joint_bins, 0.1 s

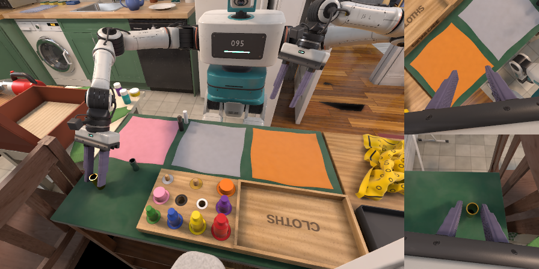R joints 104 50 -116 78 -102 50 44, 679 -384 46, 56 -8 -82, -14 -99 1, 42. L joints 122 65 -88 139 109 -85 42, 332 181 178, 28 -19 -94, -56 -83 0, 62. Torso joints 204. Base. Camera 913 46 553, -69 -19 -70, -22 97 -5

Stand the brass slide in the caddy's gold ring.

128 128 128 128 128 128 128 65 128 128 128 128 128 128 128 124 128 128 128 128
